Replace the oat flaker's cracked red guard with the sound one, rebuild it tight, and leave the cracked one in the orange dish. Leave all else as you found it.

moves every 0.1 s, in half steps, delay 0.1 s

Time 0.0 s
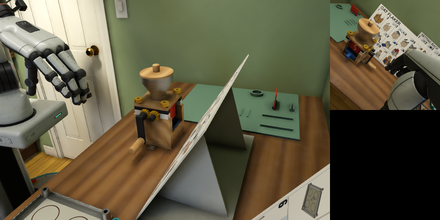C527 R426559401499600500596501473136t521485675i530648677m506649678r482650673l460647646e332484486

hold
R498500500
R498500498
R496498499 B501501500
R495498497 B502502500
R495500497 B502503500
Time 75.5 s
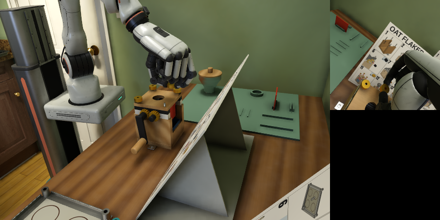C527 R502570424499600500591501459008t524544655i525583657m509563590r486559581l469559573e410491515

R547498600r499502499
R546498598
R546498596
R549498600
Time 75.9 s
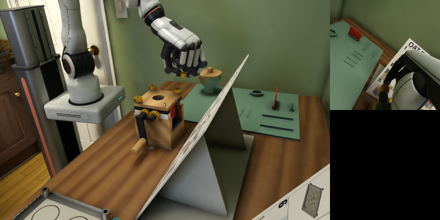C527 R513570445499600500591501458008t524544654i525583657m509564589r485561580l469560572e406490523

R546500598
R546504598
R544522593
R541542587
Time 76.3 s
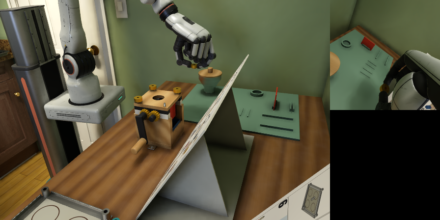C527 R523570466499600499591501458008t524544654i525583657m509564589r485561580l469560572e404489527

R532568566
R520588544
R509602523
R501602506
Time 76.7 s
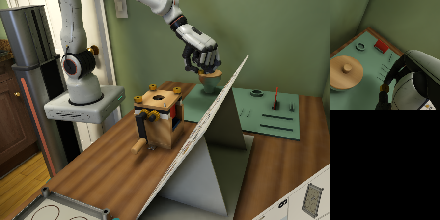C527 R531584481498600499591501458008t525544654i525583657m509564589r485561580l469560572e408490527

R498594498
R498580498502500498500
R496562499
R495544497
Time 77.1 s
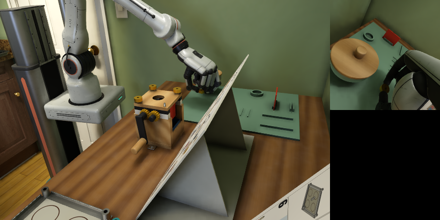C527 R531605483498600500591502459008t525544654i525583657m509564589r485561580l469560572e416491524

R497528496
R498518498
R498508500
hold
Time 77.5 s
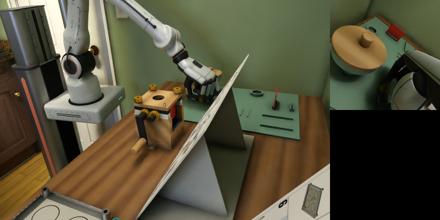C527 R531612482499600500591501459008t525544654i525583657m509564589r485561580l469560572e419492523

hold
hold
hold
R498500498
